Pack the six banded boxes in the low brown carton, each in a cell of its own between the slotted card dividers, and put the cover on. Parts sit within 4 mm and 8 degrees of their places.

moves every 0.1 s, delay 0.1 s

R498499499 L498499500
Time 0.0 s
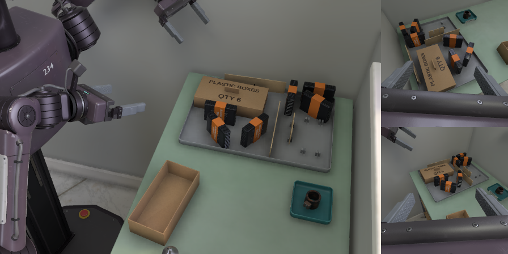C546 R461679446565542563573487433110e409702353 L502697542564559451434509425110e397699575

R498498499 L499497500
R498493500e500493500 L499492499e501493500
R499485500e500486501 L498485499e500485500
R498479500e500480500 L498479500e500479500
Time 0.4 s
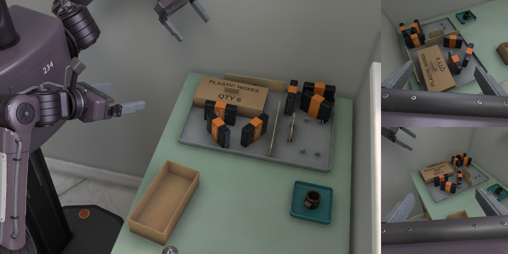C546 R461675446565542563573487433110e410698353 L502694541564559451434509425110e397695576

R498475499e502476500 L498474500e502477501
R498474499e503475500 L498473499e502476502
R499477500e502478500 L499477499e501478501
R499479500e500480500 L499479500e501480500
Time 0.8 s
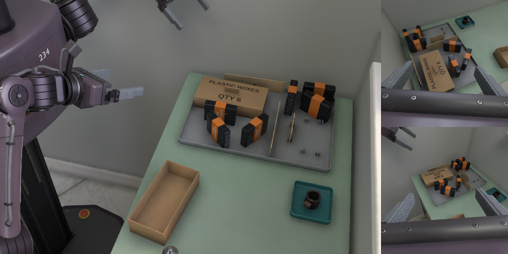C546 R461664446565542563573487433110e410687353 L502683541564559451434509425110e398685576

R498479499e500480500 L499478500e500479500
R498479499e500481500 L498479499e500480500
R498479499e500480500 L498479499e500480500
R498480500e500481500 L498480500e500480500
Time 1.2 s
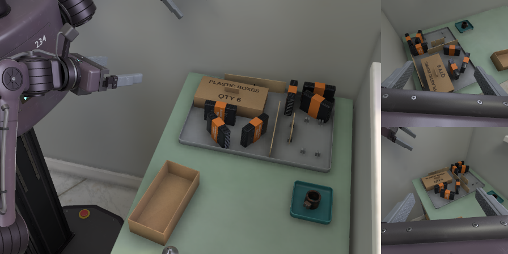C546 R461655446565542563573487433110e410678353 L502674542564559451434509425110e398676576

R498480500e500481500 L498480500e500480500
R498481500e499482500 L498480499e500481500
R499484499e497485500 L499483499e499482499
R499490499e496491501 L499490500e498487498
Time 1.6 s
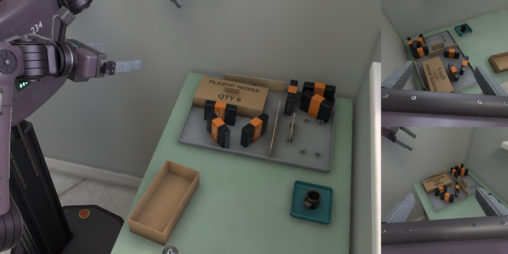C546 R461647446565542563573487433110e410670353 L502666542564559451434509425110e397667576

L498496500
hold
hold
L499498499
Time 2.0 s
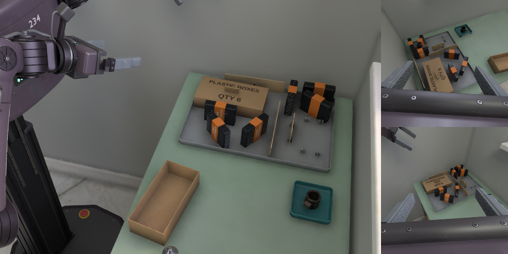C546 R461647446565542563573487433110e409669353 L502665542564559451434509425110e397666575

hold
B502500497
B511502487
B524504472
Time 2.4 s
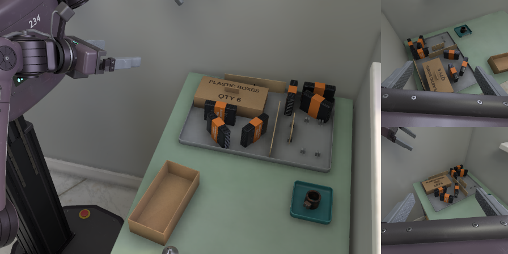C546 R461646444566542562572486432110e409669352 L503664540563559450433509426110e400666575

B533504462
B534504461
B527504470
B514502485
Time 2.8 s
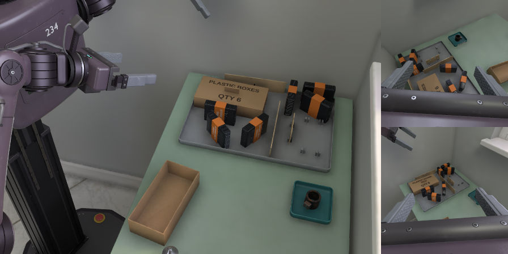C546 R474647429572543555564488425110e409669344 L527666519557560443425509434110e425666567

hold
hold
R492497504
hold
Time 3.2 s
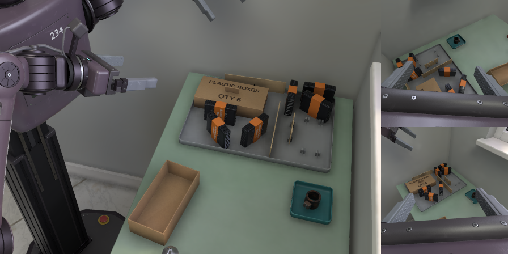C546 R470646431573542554564486424110e409669344 L523664520557559443425509434110e425666566

hold
hold
hold
hold
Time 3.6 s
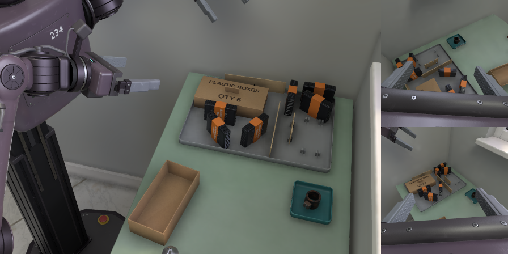C546 R473647429572542554564487424110e409669344 L526665518557559443425509435110e426666566

hold
L506511497503504501460e503484506
R500500499 L519525492505509502460e509467512
L526534490507513503460e521463513
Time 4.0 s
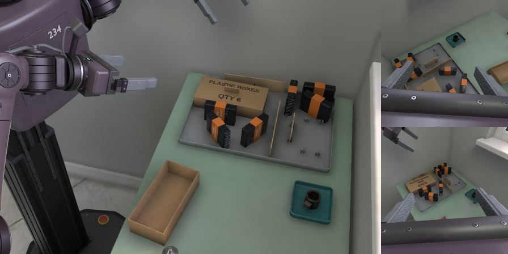C546 R472646429573542554564487424110e409669344 L529670517552562442420510440110e427659569

L529538489508514503500e536471510
L529540489509515503500e547478506
L528540490509515503460e552480502
L528539490509515503460e554481496
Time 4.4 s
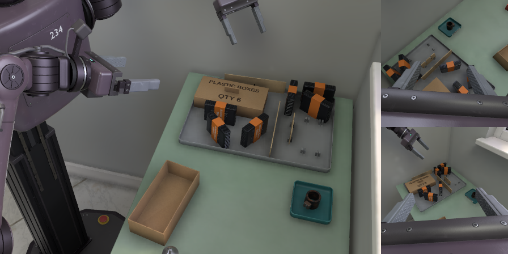C546 R473647429573542554564487424110e409669344 L543688513534572440408512462069e447648572

L528539489509515503460e558484491
L528540489509515503464e559487485
L529540490509514503500e559490479
L529539491509514503500
